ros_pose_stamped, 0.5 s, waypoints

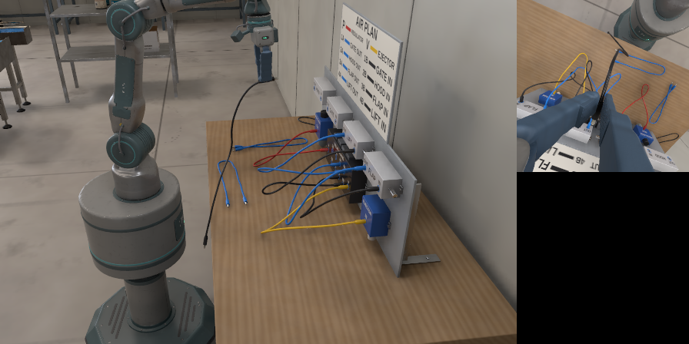R 466 -103 1227, 8 -5 -100, -20 98 -6, 8. Base. Camera 444 -1384 1663, 0 87 -50, 100 -1 -1
pose: {position: {x: 0.4660, y: -0.1033, z: 1.2270}, orientation: {x: -0.102, y: 0.994, z: -0.028, w: 0.035}}
gripper: {position: 0.0078}
base: {forward: 0.0000, left: 0.0000, turn_left: 0.000}

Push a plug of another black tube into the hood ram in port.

pose: {position: {x: 0.5508, y: -0.0217, z: 1.0780}, orientation: {x: -0.065, y: 0.992, z: -0.093, w: 0.050}}
gripper: {position: 0.0053}
base: {forward: 0.0000, left: 0.0001, turn_left: 0.000}
